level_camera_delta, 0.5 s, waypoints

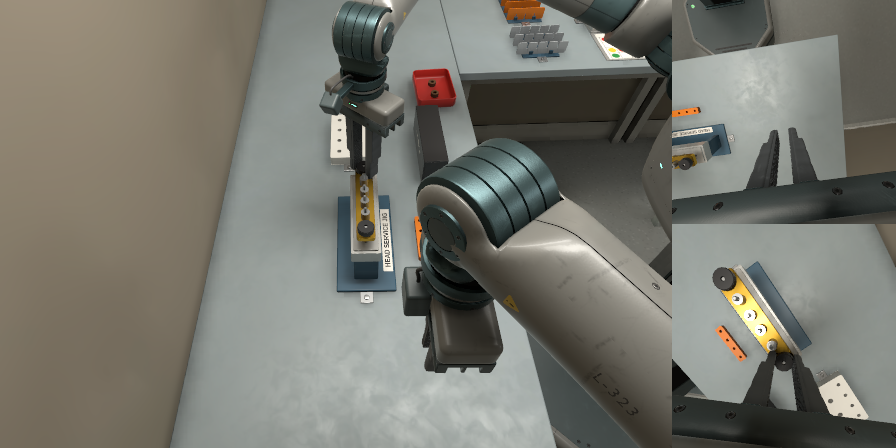R 20 588 581, 0 100 0, -73 0 69, 26. L 85 490 190, 0 100 1, -1 1 -100, 16. Base. Camera 729, -4 79 61, 100 5 0

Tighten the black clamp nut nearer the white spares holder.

R499500500501448500515 L500500500 B500500500
